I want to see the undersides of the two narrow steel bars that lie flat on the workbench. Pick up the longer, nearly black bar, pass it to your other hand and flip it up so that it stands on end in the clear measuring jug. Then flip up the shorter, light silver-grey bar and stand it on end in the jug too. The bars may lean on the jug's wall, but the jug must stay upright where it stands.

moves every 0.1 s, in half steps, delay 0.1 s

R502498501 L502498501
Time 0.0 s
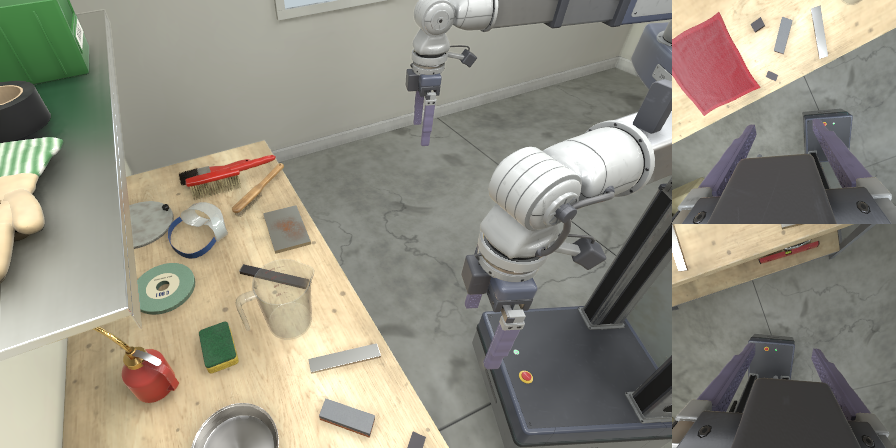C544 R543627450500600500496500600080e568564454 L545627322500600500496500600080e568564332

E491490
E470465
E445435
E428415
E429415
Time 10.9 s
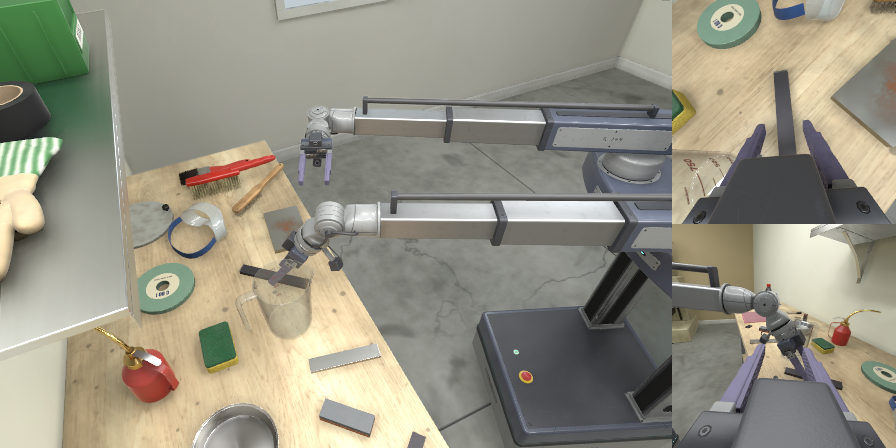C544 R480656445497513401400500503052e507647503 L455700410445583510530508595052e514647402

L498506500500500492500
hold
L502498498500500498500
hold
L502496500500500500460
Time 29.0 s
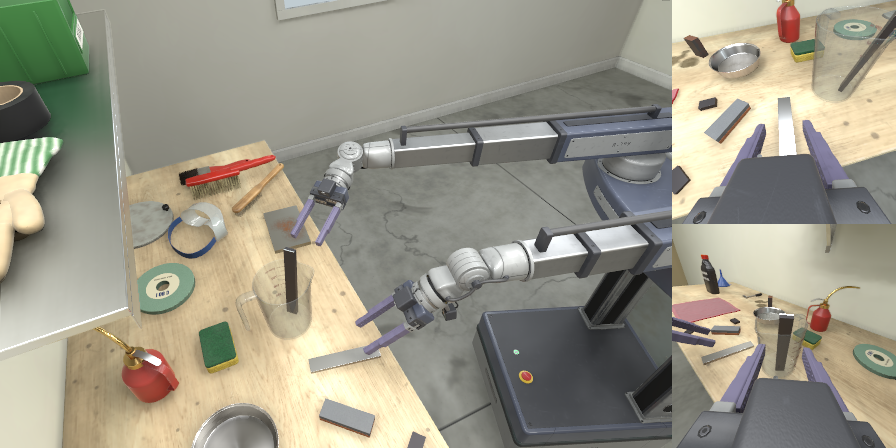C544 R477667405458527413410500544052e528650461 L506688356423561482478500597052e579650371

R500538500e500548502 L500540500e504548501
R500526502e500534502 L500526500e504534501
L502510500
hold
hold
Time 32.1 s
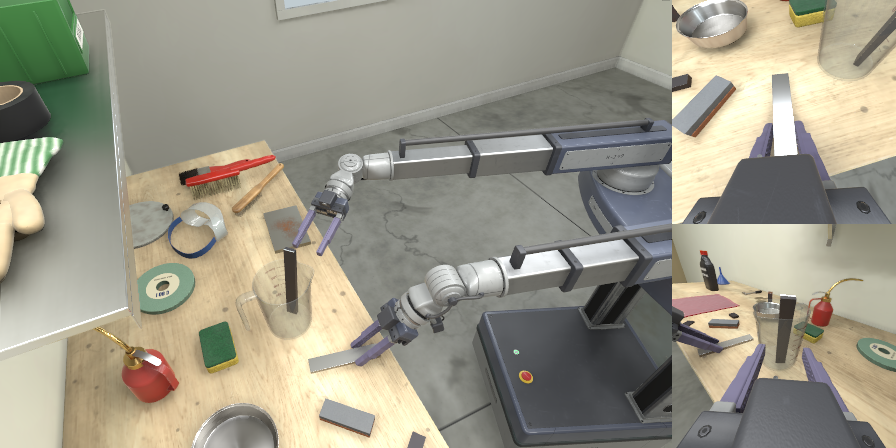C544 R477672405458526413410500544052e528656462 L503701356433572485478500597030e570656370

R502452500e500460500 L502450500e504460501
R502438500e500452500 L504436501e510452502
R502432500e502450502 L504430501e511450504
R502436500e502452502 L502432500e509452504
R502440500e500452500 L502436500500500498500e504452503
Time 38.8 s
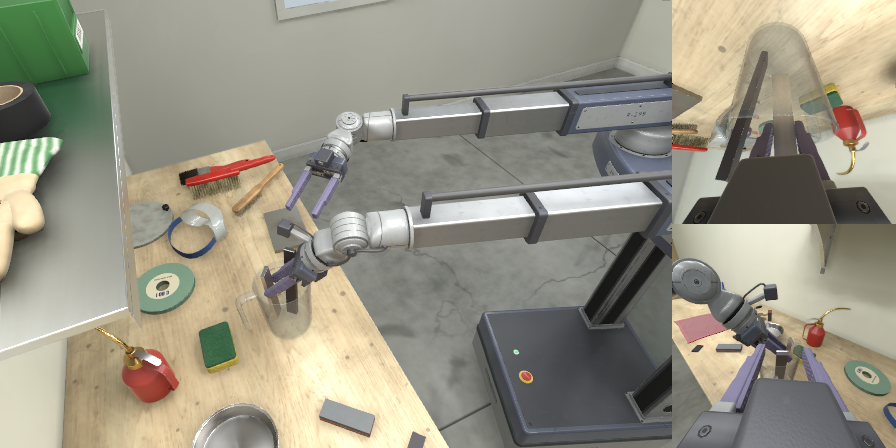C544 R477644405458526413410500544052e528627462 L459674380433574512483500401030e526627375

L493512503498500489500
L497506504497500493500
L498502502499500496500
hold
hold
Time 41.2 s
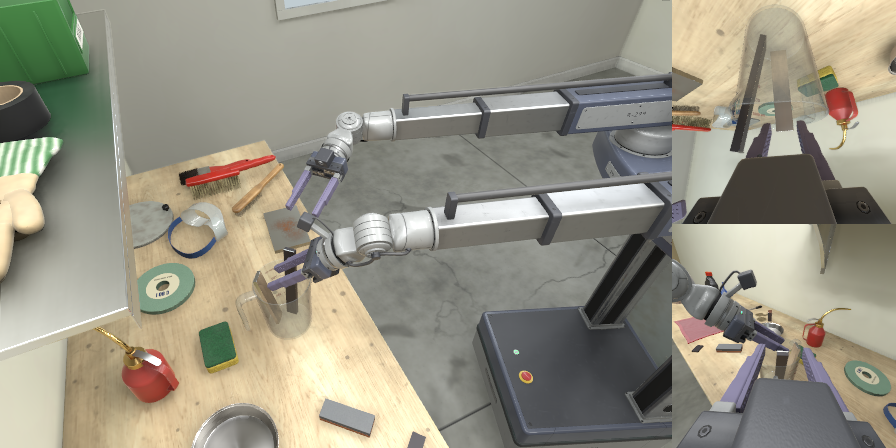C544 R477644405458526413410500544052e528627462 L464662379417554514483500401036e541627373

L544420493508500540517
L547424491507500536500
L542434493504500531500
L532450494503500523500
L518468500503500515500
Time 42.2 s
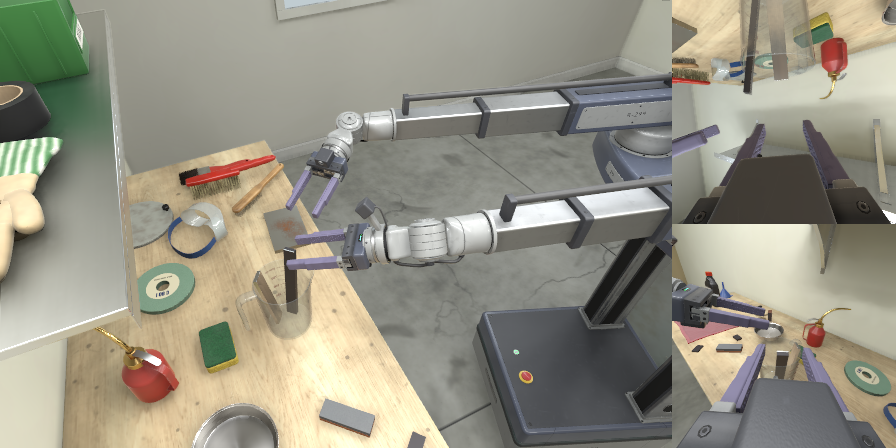C544 R477644405458526413410500544052e528627462 L475644377405526516483500401053e559627371

hold
hold
hold
hold
hold
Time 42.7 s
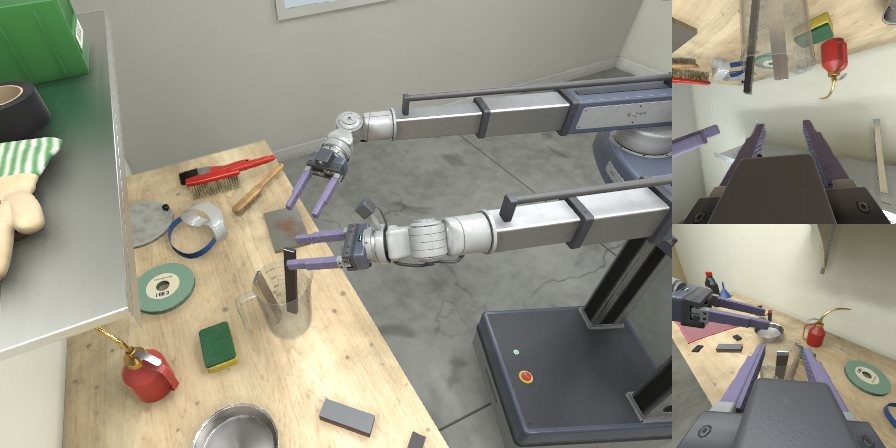C544 R477644405458526413410500544052e528627462 L475644377405526516483500401053e559627371

done
